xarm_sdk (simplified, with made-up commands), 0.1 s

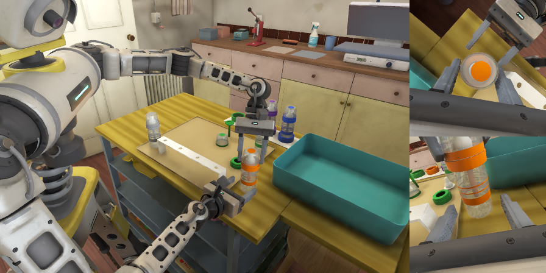R 479 73 58, 72 67 -19, 68 -73 0, 72. L 506 102 141, -15 -46 -88, -95 31 0, 55. Base. Camera 337 -503 603, 4 85 -53, 100 -6 -2
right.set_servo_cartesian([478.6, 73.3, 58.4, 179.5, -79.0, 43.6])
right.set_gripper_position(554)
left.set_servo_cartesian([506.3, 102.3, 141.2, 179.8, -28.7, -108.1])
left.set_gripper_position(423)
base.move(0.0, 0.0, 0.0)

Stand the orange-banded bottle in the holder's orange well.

right.set_servo_cartesian([465.1, 59.8, 60.8, 179.7, -79.1, 43.4])
left.set_servo_cartesian([507.1, 119.7, 171.6, 179.8, -28.7, -100.9])
left.set_gripper_position(333)
base.move(0.0, -0.1, 0.0)
